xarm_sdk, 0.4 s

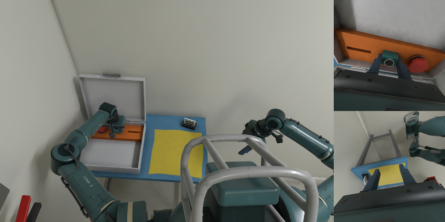R 386 -234 166, 5 34 -94, -99 16 1, 54. L 604 311 50, 22 -4 -97, 18 98 0, 39. Base. Camera -86 160 1034, 62 -9 -78, -11 -99 3
right.set_servo_cartesian([385.9, -233.8, 166.4, 179.5, 19.9, -99.3])
right.set_gripper_position(416)
left.set_servo_cartesian([604.0, 310.6, 50.4, 179.8, 13.0, 169.4])
left.set_gripper_position(302)
base.move(0.0, 0.0, 0.0)

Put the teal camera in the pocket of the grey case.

right.set_servo_cartesian([385.8, -233.9, 166.4, 179.5, 19.9, -99.3])
left.set_servo_cartesian([604.0, 310.6, 47.2, 179.8, 13.0, 169.4])
left.set_gripper_position(227)
base.move(-0.1, -0.1, 0.0)
